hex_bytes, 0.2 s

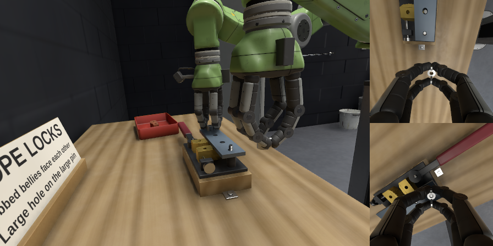R 56 147 511, 0 100 1, 34 -1 94, 0, tips 18 -6 146, 18 6 146, -18 7 145, -18 -6 146. L 112 111 298, 0 100 0, 98 0 20, 0, tips 19 7 146, 18 -6 146, -18 -6 146, -18 7 146. Base. Camera 1100, -2 27 96, 100 7 0

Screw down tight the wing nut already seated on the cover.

8008008008057FF89BFEC800800800800800800800800800800800800800800800800800800FF7800800800800800800800800800800800800800800800
